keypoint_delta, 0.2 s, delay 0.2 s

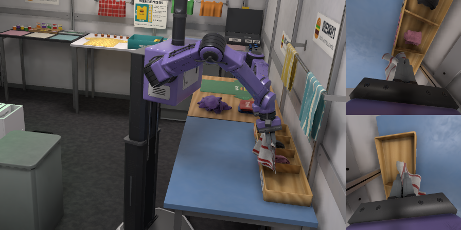R 466 718 1502, 25 96 -12, -97 25 0, 7. L 471 700 1650, 25 97 -5, 97 -25 -2, 2. Base. Camera 1709, 2 37 93, 100 -6 0

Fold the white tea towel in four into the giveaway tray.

R498499502497501499506498499 L498499502506499499497501499 B532498440
